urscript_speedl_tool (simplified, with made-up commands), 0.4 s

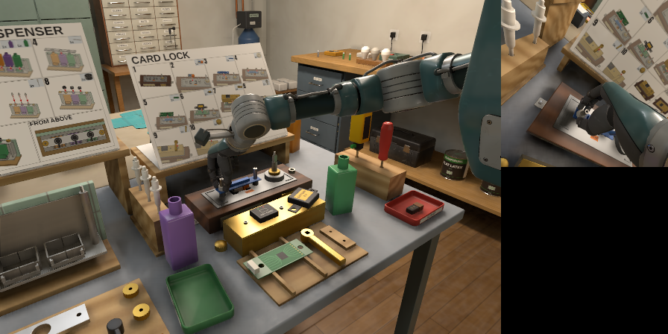R -75 407 747, -1 100 0, -56 0 83, 13, tips 15 32 125, 24 60 125, 6 61 125, -10 43 56, -22 42 51. Camera 1288, -1 44 90, 100 1 0

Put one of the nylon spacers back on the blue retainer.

speedl(in_tool([0.000, 0.000, 0.000, 0.00, 0.00, 0.00]), a=5)
rq_move(181)
set_thumb([0.000, -0.017, 0.000])
set_index([0.001, 0.023, 0.001])
set_middle([0.000, 0.020, -0.001])
set_ring([0.000, -0.001, 0.008])
set_little([-0.001, 0.000, 0.007])
